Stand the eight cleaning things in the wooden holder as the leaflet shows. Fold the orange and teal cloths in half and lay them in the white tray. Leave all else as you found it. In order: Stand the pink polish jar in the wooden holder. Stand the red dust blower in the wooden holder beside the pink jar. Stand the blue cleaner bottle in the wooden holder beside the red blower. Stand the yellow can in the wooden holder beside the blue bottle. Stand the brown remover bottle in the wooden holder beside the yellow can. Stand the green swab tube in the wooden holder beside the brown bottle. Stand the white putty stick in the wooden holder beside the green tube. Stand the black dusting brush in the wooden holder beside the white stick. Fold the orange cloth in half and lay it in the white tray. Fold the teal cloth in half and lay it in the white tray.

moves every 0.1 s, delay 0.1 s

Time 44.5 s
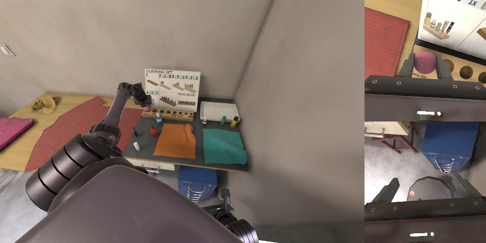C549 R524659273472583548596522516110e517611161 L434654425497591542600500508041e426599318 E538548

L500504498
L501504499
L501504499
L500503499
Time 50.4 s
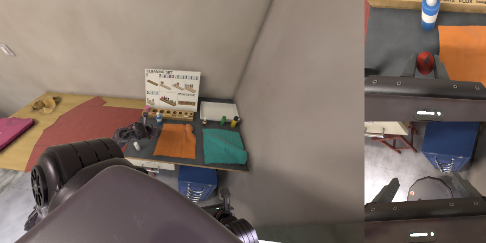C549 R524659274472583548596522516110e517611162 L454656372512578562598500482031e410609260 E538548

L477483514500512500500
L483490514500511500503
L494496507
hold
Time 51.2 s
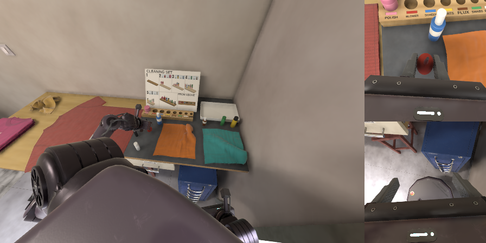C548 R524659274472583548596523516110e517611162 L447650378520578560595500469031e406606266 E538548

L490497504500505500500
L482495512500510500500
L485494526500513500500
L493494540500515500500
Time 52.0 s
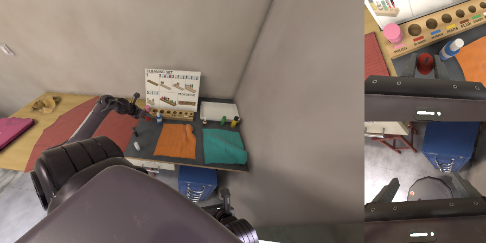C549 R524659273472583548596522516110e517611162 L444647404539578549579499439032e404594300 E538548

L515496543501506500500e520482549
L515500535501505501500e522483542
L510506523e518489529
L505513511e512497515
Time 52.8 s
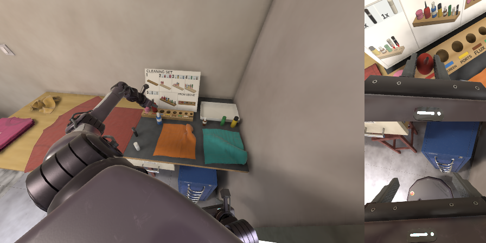C549 R524659273472583548596522516110e517611161 L451651424543578546573500432032e414587319 E538548

hold
L501500498
L501503498
L501504497
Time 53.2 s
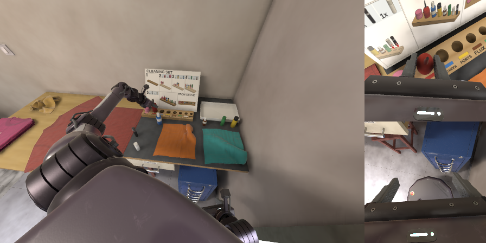C549 R524659273472583548596522516110e517611161 L451652424543578546573500432032e414587319 E538548

L501504498
L501504498
L502504498
L501503498
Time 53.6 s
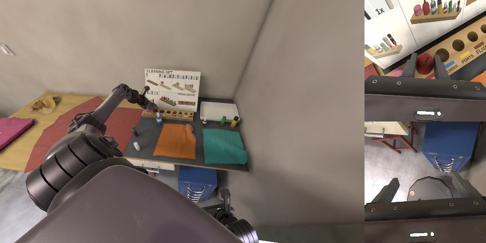C549 R524659273472583548596522516110e517611161 L451654424543578546573500432032e415588319 E538548

L500503498
L500504498
L500506498
L500508498
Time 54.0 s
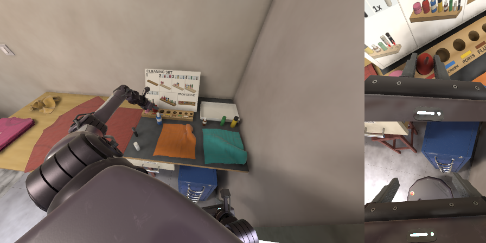C548 R524659273472583548596522516110e517611162 L451655425543577546573500432032e415588319 E538548

L500500499500500500500
hold
hold
L500500498
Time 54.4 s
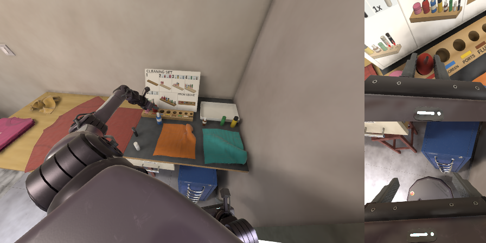C549 R524659273472583548596522516110e517611162 L452655424543577546573500432032e415588319 E538548

hold
hold
L500500497
L500502497
L500504497
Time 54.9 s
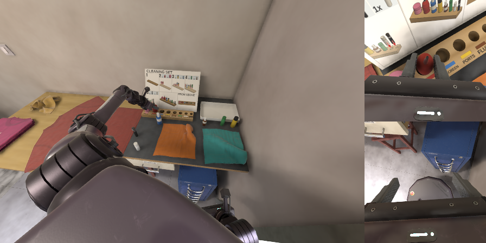C549 R524659273472583548596522516110e517611162 L451655424543577547573500432032e415588318 E538548

L499507497
L499509496
L499511496
L500500498
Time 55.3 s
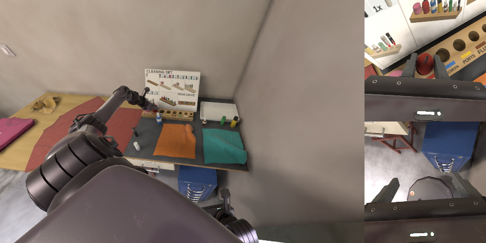C548 R524659274472583548596522516110e517611162 L451655425544576548573501432033e415589319 E538548

hold
hold
hold
hold
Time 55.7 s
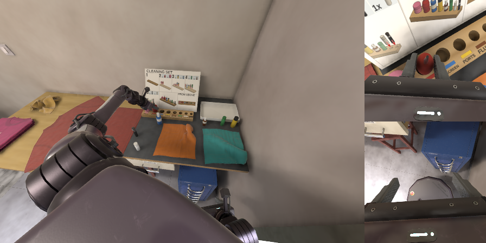C549 R524659273472583548596522516110e517611161 L451655424543577546573500432032e415588319 E538548

hold
L500499498500500500517
hold
hold
hold
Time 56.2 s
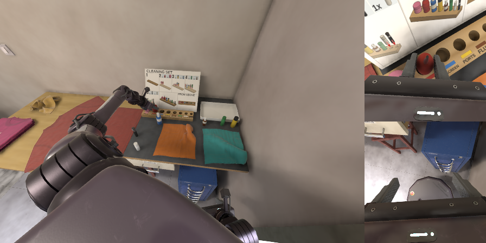C549 R524659273472583548596522516110e517611161 L451656424543577546573500432041e415588319 E538548

L501498498
hold
L498493496
L495484493
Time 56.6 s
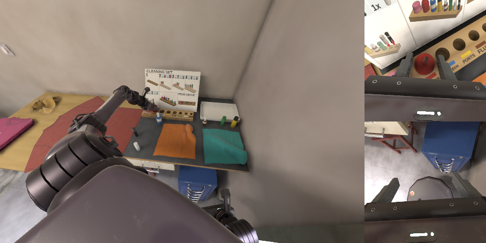C549 R524659273472583548596522516110e517611161 L451655424543577546573500432049e414588318 E538548

L493474491
L494465492499499501500
L499462489498497501506e488489494
L506466482498494501500e487496488
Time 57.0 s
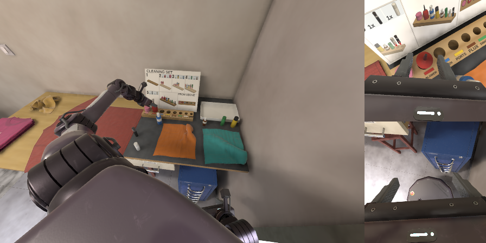C549 R524659273472583548596522516110e517611161 L449643421542578546574500433049e409584316 E538548

L512477471497492502500e488504482
L516488461496490503500e491512478
L516497457496488503500
L516501457496487503500
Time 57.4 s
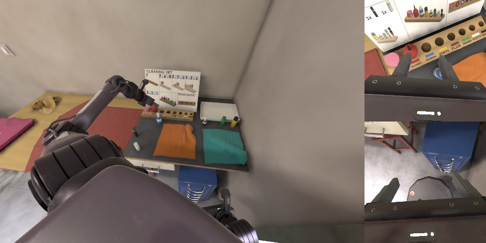C549 R524659273472583548596522516110e517611162 L455635405531582548584500446055e403588305 E538548

L514504464496489502500
L510510476497492501500
L506511487498496501500
hold
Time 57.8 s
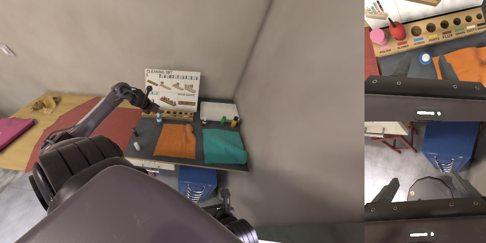C549 R524659273472583548596522516110e517611162 L459639394522585548590500457055e402591301 E538548

hold
L500499498500500500500
hold
L501505500
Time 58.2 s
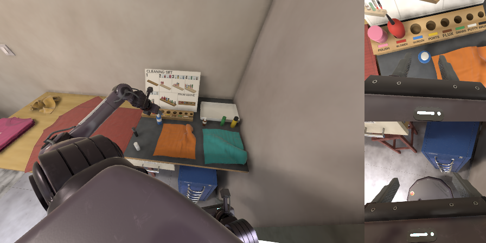C549 R524659273472583548596522516110e517611162 L459639394522585548590500457055e402591301 E538548

L502517504
L503525506
L503526505
L502522503
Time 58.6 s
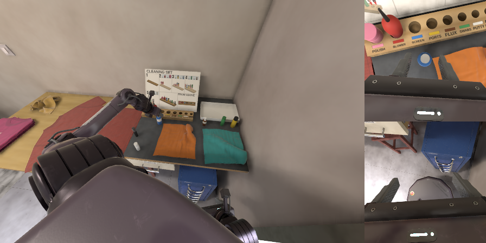C549 R524659273472583548596522516110e517611162 L461649397522585547590500457055e404593301 E538548

L501518500
L501512499
hold
hold
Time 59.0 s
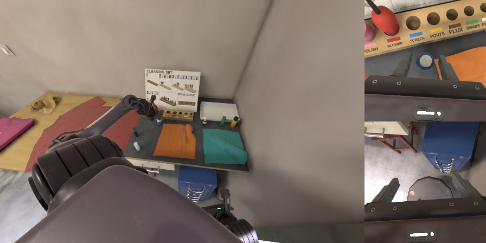C549 R524659273472583548596522516110e517611162 L461655397522585547590500457055e405594301 E538548

hold
L500499499500500500474
hold
hold
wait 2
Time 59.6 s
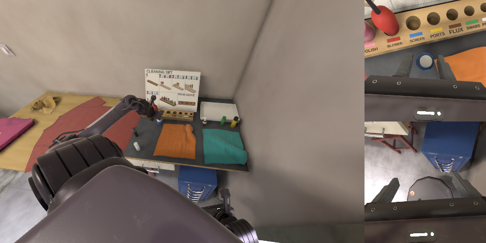C549 R524659273472583548596522516110e517611162 L461655397522585547590500457034e405594301 E538548

hold
L500493499e501502500
L500484500
L501478508500497500496
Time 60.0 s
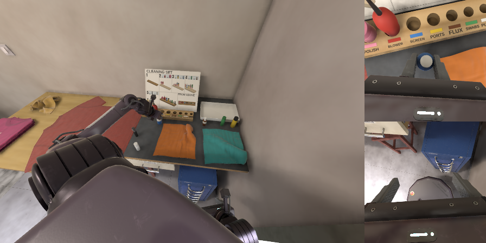C549 R524659273472583548596522516110e517611162 L461652397522585547590500457032e405594301 E538548

L502478520500492500500
L502481531500488500500
L503484538500485500500e524498531
L503488538501485500500e528501529
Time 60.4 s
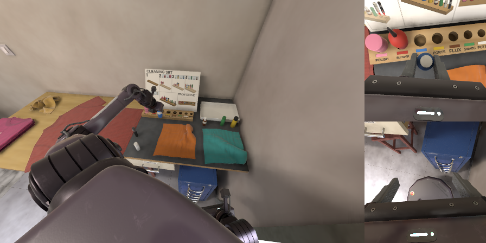C549 R524659273472583548596522516110e517611162 L462644411514585550596500473032e412592313 E538548

L503492532501487500500e526502524
L501499522501490500500
L501508510
L500510502
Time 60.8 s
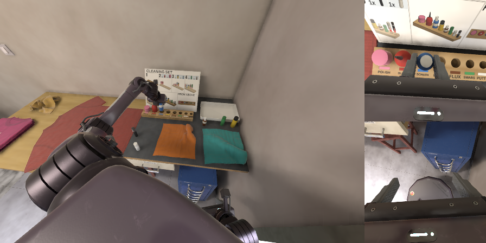C549 R524659273472583548596522516110e517611161 L462644421506585552599500487032e419592319 E538548

hold
L500499499
hold
hold
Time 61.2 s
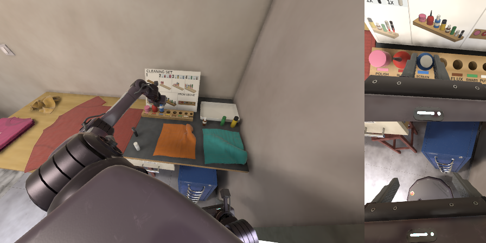C549 R524659273472583548596522516110e517611161 L462646422507585552599500487032e420593319 E538548

L501500498
L500502498
L500504498
L500504498
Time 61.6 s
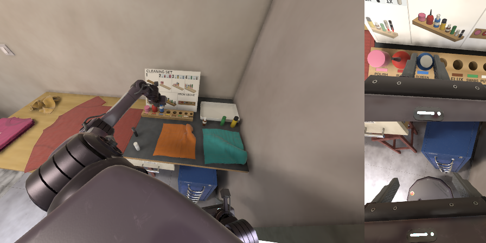C549 R524659273472583548596522516110e517611161 L462647422507585552599500487032e420593319 E538548

L500504499
L500504499
L501504498
L501504498
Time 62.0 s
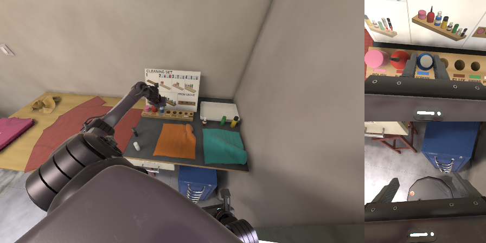C549 R524659273472583548596522516110e517611161 L463650422507585552599500487032e420594319 E538548

L500504498
L500504498
L500504498
L500504498
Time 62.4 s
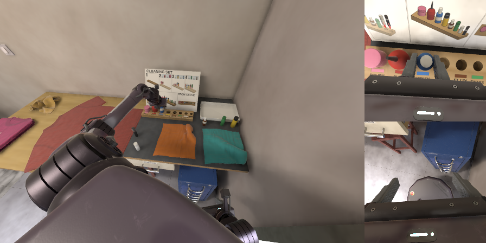C549 R524659273472583548596522516110e517611161 L463652422507585552599500487032e420594318 E538548

hold
hold
L500500499500500500510
L500500499500500500508
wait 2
